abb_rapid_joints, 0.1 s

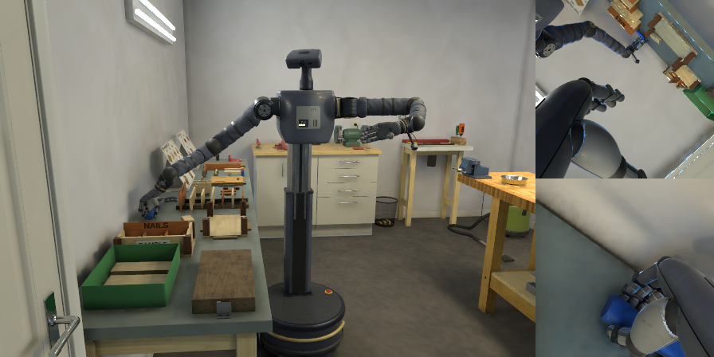R joints -9 51 20 56 19 -56 69, 290 -790 -29, 2 1 -100, -5 -100 -1, 26, tips 15 24 124, 19 65 126, 4 64 126, -12 64 121, -29 60 109. L joints 100 77 -110 105 -9 55 -12, 500 215 349, 68 -72 -9, 72 65 25, 96, tips 15 12 123, 21 -105 124, 4 -107 125, -13 -107 122, -28 -104 102. Torso joints 902. Base. Camera 2156 -433 568, -97 11 -22, 11 99 0
T_ROB_R: MoveAbsJ [-9.5,51.5,19.6,56.5,19.2,-56.4,69.2], vmax, fine, tool0;
T_ROB_R: g_MoveTo 25.9;
T_ROB_R: Set_thumb [14.6,23.8,124.4];
T_ROB_R: Set_index [19.4,65.2,125.8];
T_ROB_R: Set_middle [3.7,64.2,125.7];
T_ROB_R: Set_ring [-12.0,64.3,121.1];
T_ROB_R: Set_little [-28.6,59.5,108.8];
T_ROB_L: MoveAbsJ [100.1,77.2,-110.3,105.1,-9.0,54.6,-12.4], vmax, fine, tool0;
T_ROB_L: g_MoveTo 96.0;
T_ROB_L: Set_thumb [15.2,12.2,123.0];
T_ROB_L: Set_index [20.8,-105.5,124.3];
T_ROB_L: Set_middle [3.7,-106.5,125.2];
T_ROB_L: Set_ring [-12.7,-107.2,121.9];
T_ROB_L: Set_little [-28.2,-104.3,102.2];
Set_torso [901.8];
Set_base [0.0,0.0,0.0];

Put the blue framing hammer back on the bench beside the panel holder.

T_ROB_R: MoveAbsJ [-9.4,51.5,19.6,56.4,19.2,-56.5,69.2], vmax, fine, tool0;
T_ROB_R: g_MoveTo 12.6;
T_ROB_R: Set_thumb [14.6,27.2,123.4];
T_ROB_R: Set_index [20.1,63.2,124.9];
T_ROB_R: Set_middle [3.8,63.7,125.2];
T_ROB_R: Set_ring [-12.0,64.4,121.1];
T_ROB_R: Set_little [-29.2,60.0,108.8];
T_ROB_L: MoveAbsJ [100.0,77.2,-110.3,105.1,-8.9,54.6,-12.5], vmax, fine, tool0;
T_ROB_L: Set_thumb [15.1,12.0,123.1];
T_ROB_L: Set_index [20.9,-105.6,124.6];
T_ROB_L: Set_middle [3.7,-106.7,125.2];
T_ROB_L: Set_ring [-12.6,-107.2,121.9];
T_ROB_L: Set_little [-28.1,-104.5,102.5];
Set_base [-0.2,0.0,0.0];
